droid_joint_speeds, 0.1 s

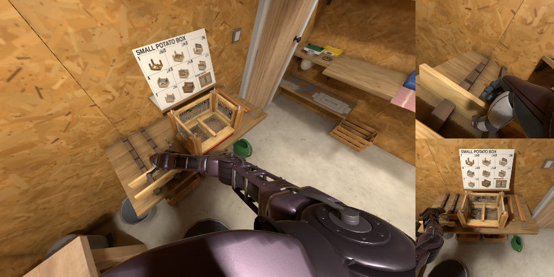R joints 43 -1 -82 64 21 -41 55, 465 189 85, -7 20 -98, 87 49 4, 40, tips 12 13 105, 18 66 105, 3 66 105, -11 66 102, -23 67 92. Torso joints 923. Base. Head -11 54. Camera 123 -15 754, 57 -11 -81, -20 -98 0

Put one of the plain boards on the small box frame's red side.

[0.13, -0.04, -0.13, -0.09, 0.21, -0.01, -0.01, 0.50, 0.000, 0.000, 0.000, 0.000, 0.000, 0.000, 0.000, 0.000, 0.000, 0.000, 0.000, 0.000, 0.000, 0.000, 0.000, -0.019, 0.000, 0.000, 0.00, 0.00, 0.00]
